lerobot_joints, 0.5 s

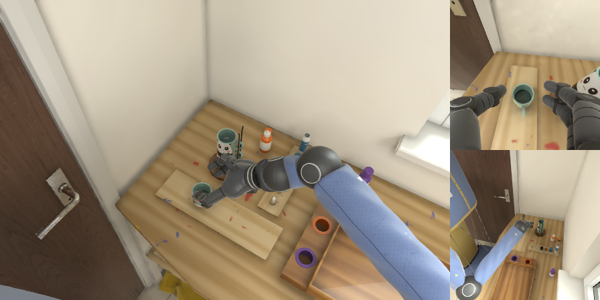R joints 57 24 -75 110 -57 -10 150, 576 230 120, -12 70 -70, 99 17 0, 70, tips 0 -47 176, 15 45 178, -15 46 178. Torso joints 788. Camera 187 -120 971, 48 36 -80, 62 -78 2
{"j1.pos": 57.0, "j2.pos": 23.9, "j3.pos": -75.2, "j4.pos": 109.8, "j5.pos": -56.9, "j6.pos": -9.9, "j7.pos": 149.6, "grip.pos": 46, "thumb_x.pos": 0.0, "thumb_y.pos": -47.2, "thumb_z.pos": 176.3, "index_x.pos": 15.2, "index_y.pos": 45.5, "index_z.pos": 177.8, "middle_x.pos": -15.2, "middle_y.pos": 45.7, "middle_z.pos": 177.7, "t1.pos": 788.3}

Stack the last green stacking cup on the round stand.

{"j1.pos": 56.0, "j2.pos": 24.1, "j3.pos": -75.6, "j4.pos": 109.6, "j5.pos": -56.3, "j6.pos": -10.6, "j7.pos": 148.5, "grip.pos": 47, "thumb_x.pos": 0.0, "thumb_y.pos": -47.5, "thumb_z.pos": 176.3, "index_x.pos": 15.2, "index_y.pos": 45.7, "index_z.pos": 177.8, "middle_x.pos": -15.2, "middle_y.pos": 46.9, "middle_z.pos": 177.8, "t1.pos": 788.3}
